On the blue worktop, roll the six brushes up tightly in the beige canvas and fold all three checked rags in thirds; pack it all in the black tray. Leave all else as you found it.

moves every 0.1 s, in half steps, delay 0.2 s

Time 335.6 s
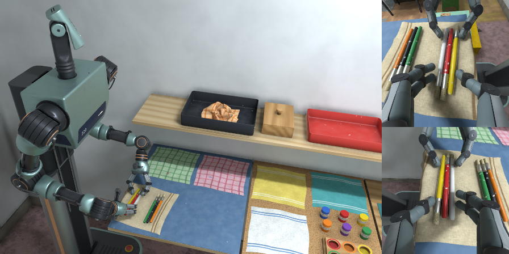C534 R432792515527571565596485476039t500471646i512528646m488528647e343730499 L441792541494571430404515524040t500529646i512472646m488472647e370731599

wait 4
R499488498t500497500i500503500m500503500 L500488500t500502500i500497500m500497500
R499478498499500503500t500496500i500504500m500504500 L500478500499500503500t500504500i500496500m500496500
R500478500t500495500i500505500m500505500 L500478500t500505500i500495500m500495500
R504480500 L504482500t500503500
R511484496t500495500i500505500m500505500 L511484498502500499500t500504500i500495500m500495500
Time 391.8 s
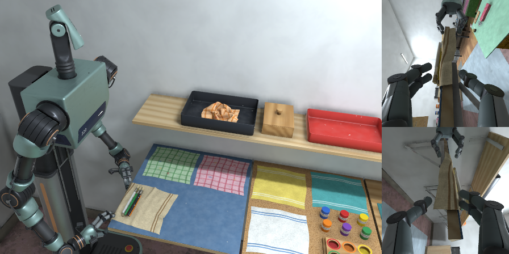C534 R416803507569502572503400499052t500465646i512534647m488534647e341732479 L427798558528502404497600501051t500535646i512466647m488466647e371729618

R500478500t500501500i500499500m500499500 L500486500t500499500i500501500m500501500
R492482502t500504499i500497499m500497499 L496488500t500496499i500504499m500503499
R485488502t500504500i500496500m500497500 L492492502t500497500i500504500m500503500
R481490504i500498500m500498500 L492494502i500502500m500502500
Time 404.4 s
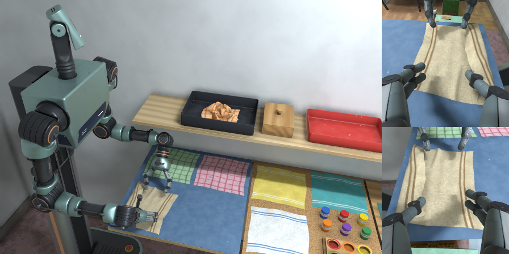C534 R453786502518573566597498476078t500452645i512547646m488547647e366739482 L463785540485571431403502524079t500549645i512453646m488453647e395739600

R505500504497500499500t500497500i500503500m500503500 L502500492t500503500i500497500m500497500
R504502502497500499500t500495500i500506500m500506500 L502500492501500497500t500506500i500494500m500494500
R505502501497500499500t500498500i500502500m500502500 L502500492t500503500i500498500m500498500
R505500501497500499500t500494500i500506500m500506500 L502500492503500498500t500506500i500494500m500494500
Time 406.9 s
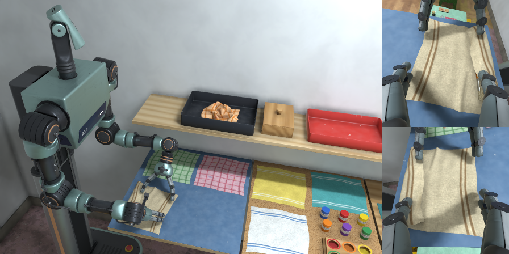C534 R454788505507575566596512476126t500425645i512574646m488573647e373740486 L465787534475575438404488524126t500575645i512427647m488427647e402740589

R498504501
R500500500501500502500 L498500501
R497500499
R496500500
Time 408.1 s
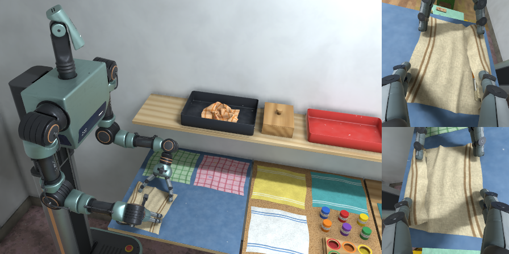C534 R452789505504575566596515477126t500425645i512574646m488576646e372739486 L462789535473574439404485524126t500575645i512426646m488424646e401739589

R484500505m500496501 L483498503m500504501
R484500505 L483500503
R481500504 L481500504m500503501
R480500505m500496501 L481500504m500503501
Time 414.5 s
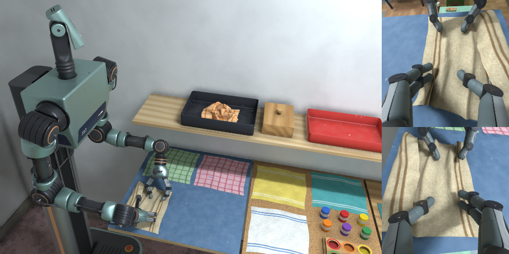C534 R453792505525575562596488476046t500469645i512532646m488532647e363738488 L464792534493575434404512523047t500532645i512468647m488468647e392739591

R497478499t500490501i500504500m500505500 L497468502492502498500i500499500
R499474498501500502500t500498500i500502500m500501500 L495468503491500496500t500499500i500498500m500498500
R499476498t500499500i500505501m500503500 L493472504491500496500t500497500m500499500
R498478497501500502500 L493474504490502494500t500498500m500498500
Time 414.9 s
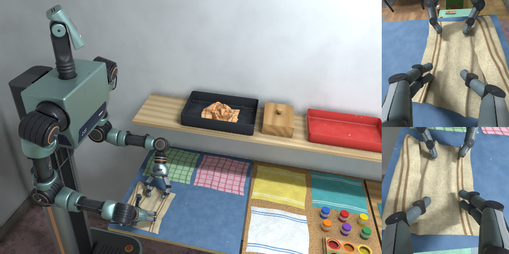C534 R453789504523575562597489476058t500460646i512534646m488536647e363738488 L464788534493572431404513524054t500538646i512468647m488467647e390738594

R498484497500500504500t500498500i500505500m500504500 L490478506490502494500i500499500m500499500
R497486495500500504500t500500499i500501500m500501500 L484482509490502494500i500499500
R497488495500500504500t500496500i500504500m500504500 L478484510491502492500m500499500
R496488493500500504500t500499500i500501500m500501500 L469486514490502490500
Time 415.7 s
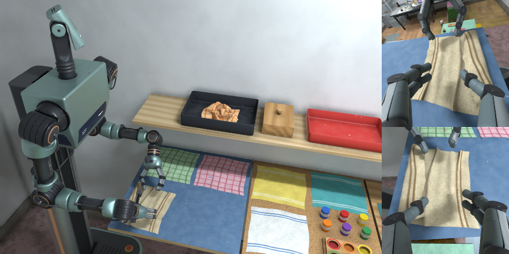C534 R452783502519577561597495476068t500457646i512542647m488542647e365739486 L456780538499562421407528523054t500536646i512466647m488465647e379735606

R492494491497500506500t500494500i500506500m500506500 L461498516492500482500i500498500m500498500
R492494491496500505500t500499500i500501500m500501500 L463500517492500482500i500499500m500499500
R492494491497500502500t500494500i500506500m500507500 L463500517493502481500t500501500i500498500m500498500
R493496492497500502500t500498500i500501500m500502500 L464500518494500478500i500499500m500499500
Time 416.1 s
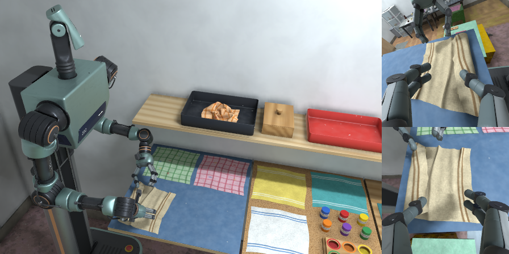C534 R451782500515579559597499476075t500453646i512546647m488545647e365739485 L447779542506556417411540522055t500537646i512464647m488464647e368729613

R493496492495500503500t500494500i500506500m500507500 L463500519493500476500t500502500i500499500m500499500
R492498491494500501500t500498500i500501500m500501500 L460500519492500474500t500501500
R492498491494500501500t500494500i500507500m500506500 L463500519491502473500t500502500i500499500m500499500
R492498491494500501500t500498499i500501499m500500499 L464502518493502472500t500501500
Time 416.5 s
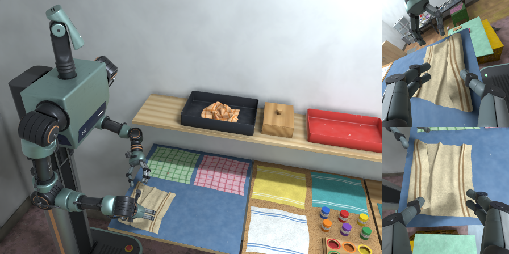C534 R449781498514581556597500476084t500449646i512550647m488550647e364739485 L440779546514550415419556520058t500538646i512463647m488463647e359721619

R494498490494500501500t500494499i500506499m500506499 L468502516493500472500i500498500m500498500
R494500490494500501500t500498500i500500499m500500499 L469502518493500472500i500499500m500499500
R494498490494500501500t500495500i500507500m500507500 L468506521492502470500t500501500i500499500m500499500
R494498490492500502500t500498500i500500501m500500501 L470508520492502470500i500499500m500499500
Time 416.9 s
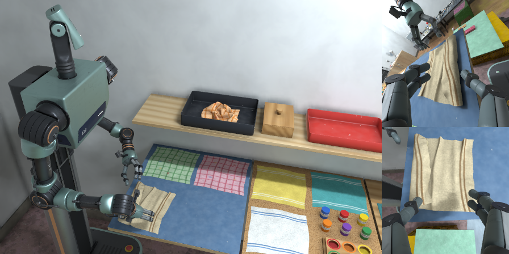C534 R448781496513584553597500476092t500444645i512554646m488554647e364739485 L432779550523541412433572516060t500539646i512462647m488462647e353714623

R494498490492500502500t500495500i500507500m500507500 L472510519492502470500
R494498490492500502500t500498500i500501500m500501500 L474512515492502470500
R493500488492500502500t500495500i500506500m500506500 L478514510492502470500
R493500488492500502500t500498500i500501500m500501500 L482514508492502470500
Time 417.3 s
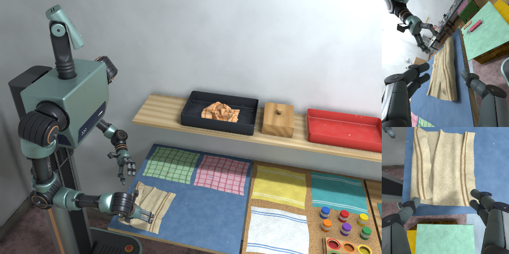C534 R446781493512587548597500476101t500440645i512558647m488558647e363739486 L426781554530530409451586512061t500540646i512462647m488462647e351711625

R495498487490500503500t500495500i500506500m500506500 L484516509493500472500
R495498487490500503500t500498500i500501500m500501500 L486520508494500473500
R494498490489500502500t500495500i500506500m500506500 L489524504494502473500
R493500488489500502500t500497500 L490526503494502473500
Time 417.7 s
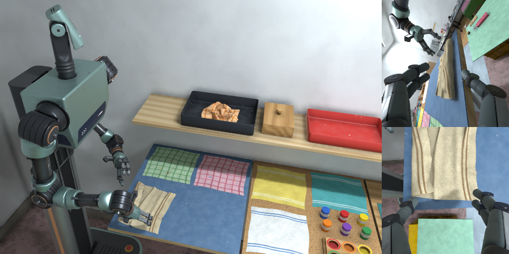C534 R445781491510590542597500476110t500436645i512562647m488562647e363738487 L422784556535518408471595507061t500540646i512461647m488461647e353714623

R494500490 L495520503495502480500
hold
L499500498
R500498500498500501500
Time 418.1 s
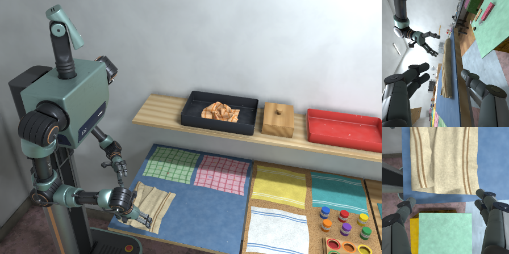C534 R444781488509593537597500476118t500432645i512567647m488567647e363738488 L421789557536508407487599503061t500540646i512461647m488461647e356718620

hold
R500498500500500500500
R500500500
hold
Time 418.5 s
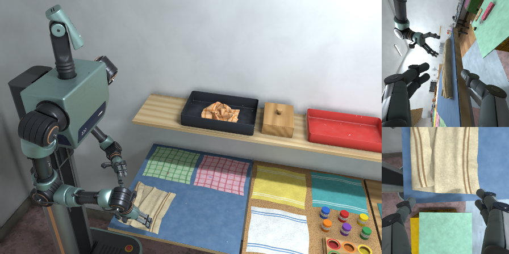C534 R444781488509593536597500476118t500432645i512567647m488567647e363738488 L421788557536508407487599503061t500540646i512461647m488461647e356718620

hold
L500500500
R500500500 L500502500
hold
R502500499
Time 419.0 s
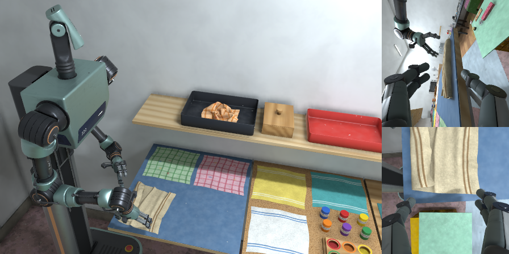C534 R444781488509593536597500476118t500432645i512567647m488567647e363738488 L421789557536508407487599503061t500540646i512461647m488461647e356718620

hold
hold
B500500501
B500501507
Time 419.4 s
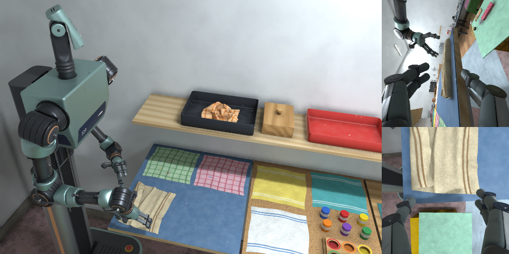C534 R444781488509593536597500476118t500432645i512567647m488567647e363738488 L421789557536508407487599503061t500540646i512461647m488461647e356718620

B500502517
B499502528
B499503539
B499504550
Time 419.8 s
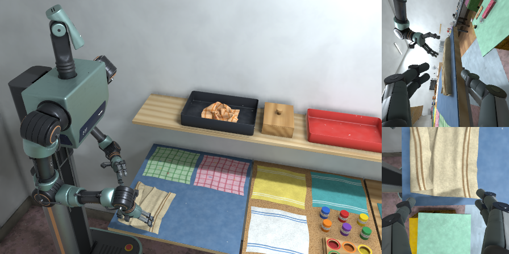C534 R447781492507593537598500481118t500432645i512567647m488567647e366738488 L420789560540508409486599503061t500540646i512461647m488461647e353718620

B499505559
B499506566
B499506571
B498507576
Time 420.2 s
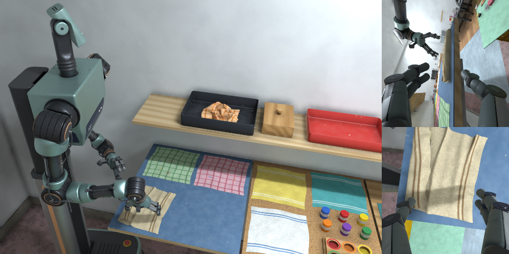C534 R454781507501593537600500498118t500432645i512567647m488567647e375738490 L416789569555508417486599500061t500540646i512461647m488461647e340718617

B498507579
B498507577
B498506577
B498506574
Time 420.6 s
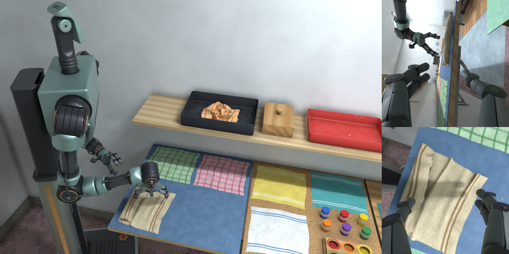C534 R460781530492593536598500521118t500432645i512567647m488567647e387738495 L408789582573508432486599497061t500540646i512461647m488461647e323718611

B499506570
B499506563
B499505556
B499504546
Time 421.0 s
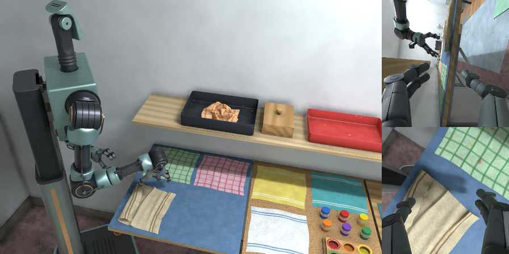C534 R460781552485593534591500541118t500432645i512567647m488567647e397738501 L399789591586508449487599494061t500540646i512461647m488461647e309718601

B499503536
B499502526
B500501514
hold
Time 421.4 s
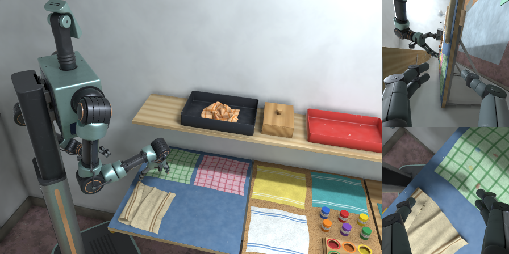C534 R458781563481593532586500552118t500432645i512567647m488567647e401738506 L393789595591508459488599493061t500540646i512461647m488461647e303718594

hold
hold
hold
hold
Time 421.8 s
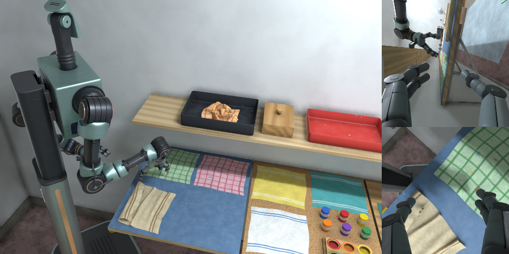C534 R458781564481593532585500552118t500432645i512567647m488567647e402738506 L393789595591508460488599493061t500540646i512461647m488461647e303718594

R500498496498508501500t500498500i500502500m500502500
R500500488497516502500
R502500483497522502500
R501500481495528503500
R501498481495530503500
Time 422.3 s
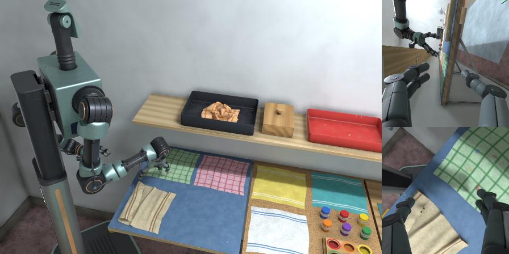C534 R458781562482593532589502545122t500430645i512569647m488569647e401738503 L393789595591508460488599493061t500540646i512461647m488461647e303718594

R500498479493532504500
R501498478493532504500
R501500478493532504500
R501500478495532503500
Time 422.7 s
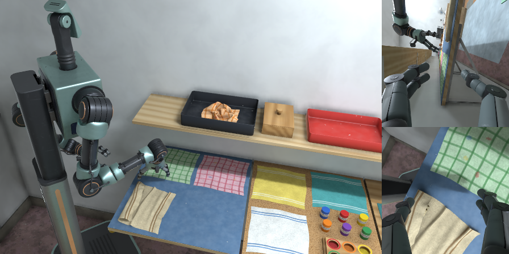C534 R458781558487594531597505523122t500430645i512569647m488569647e399737498 L393789595591508460488599493061t500540646i512461647m488461647e303718594

R503500477494534501500
R500500477493534504500
R501500478493534504500
R501500478493532504500
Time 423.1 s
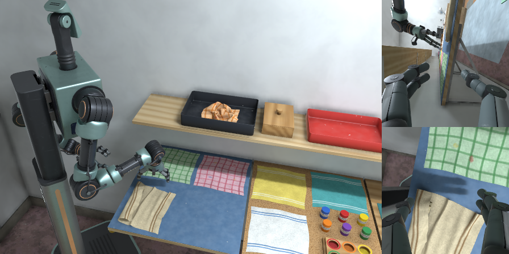C534 R459781553493595529600508498122t500430645i512569647m488569647e397736493 L393789595591508460488599493061t500540646i512461647m488461647e303718594

R501500478493532504500
R501500478493534504500
R501498478493532504500
R501498478492532502500
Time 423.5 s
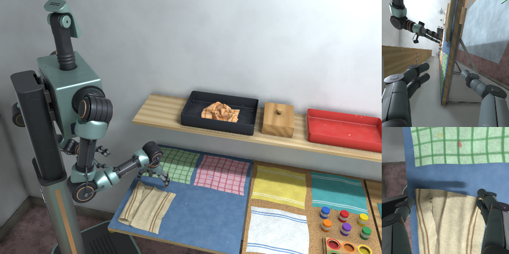C534 R459781548496597526596511473122t500430645i512569647m488569647e396734489 L393789595591508460488599493061t500540646i512461647m488461647e303718594

R501500478492532502500
R500500479495534503500
R501500478495534503500
R502500480493532504500
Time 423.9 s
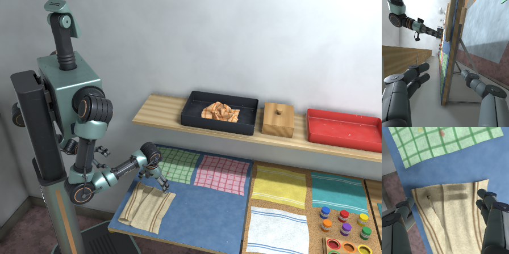C534 R459781543500598521586511450122t500430645i512569647m488569647e395733486 L393789595591508460488599493061t500540646i512461647m488461647e303718594

R502500480493532504500
R501500478493532504500
R501500478493532504500
R502498480493532504500
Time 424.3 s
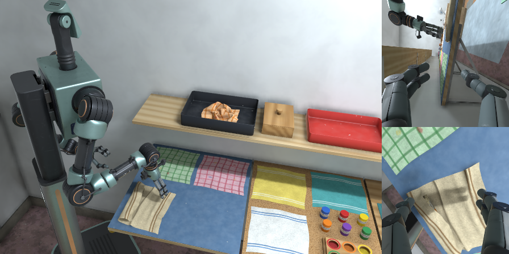C534 R460781539502599516570510429122t500430645i512569647m488569647e395732482 L393789595591508460488599493061t500540646i512461647m488461647e303718594

R502498480493532504500
R501500478493534504500
R501500478492532502500
R504500479492532502500
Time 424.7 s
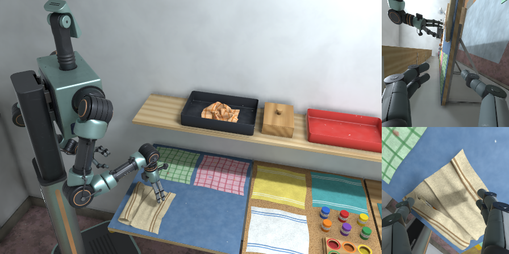C534 R460781534502599511550508414122t500430645i512569647m488569647e397731479 L393789595591508460488599493061t500540646i512461647m488461647e303718594

R504500479493532504500
R502500480495532503500
R501500478495534503500
R500502479493534504500
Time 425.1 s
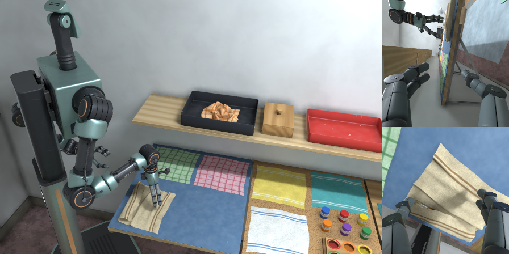C534 R461781529502600505528504404122t500430645i512569647m488569647e399730476 L393789595591508460488599493061t500540646i512461647m488461647e303718594

R498506480493532504500
R494512482497532502500
R489520481498532501500
R486524483500530500500
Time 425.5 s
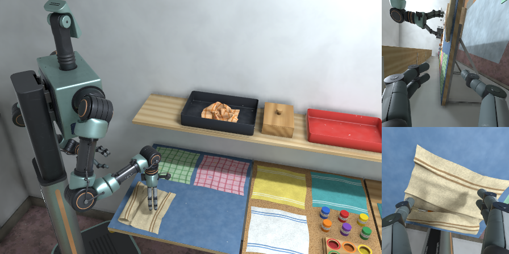C534 R460782525500600500502500400122t500430645i512569647m488569647e400729472 L393789595591508460488599493061t500540646i512461647m488461647e303718594

R488526486500528500500
R491526492500520500500
R492528493500514500500
R492526498
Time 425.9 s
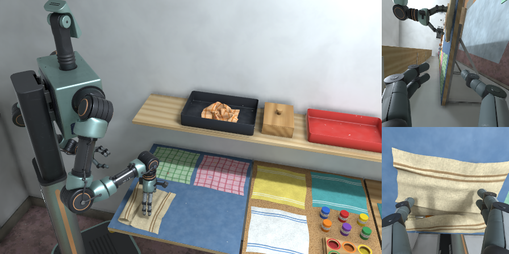C534 R458788521500600500480500402122t500430645i512569647m488569647e398727470 L393789595591508460488599493061t500540646i512461647m488461647e303718594

R496522500500502500500
R498512501
hold
hold
